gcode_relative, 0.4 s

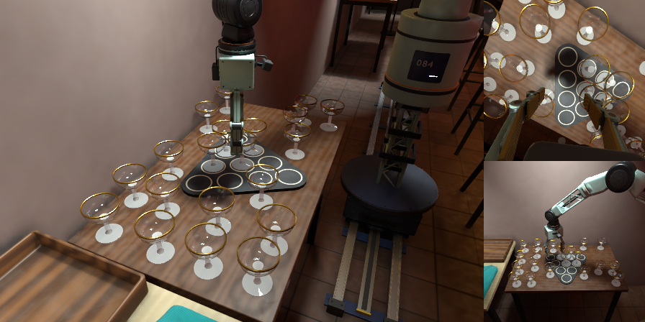R 888 -493 175, 0 -1 -100, -92 -39 0, 106. Base. Camera 1615 -164 647, -75 -33 -57, -40 92 0

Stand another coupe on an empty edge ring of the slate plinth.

G91 G1 X27.3 Y60.7 Z-1.2 A0.4 B-0.1 C-15.6 S106.4
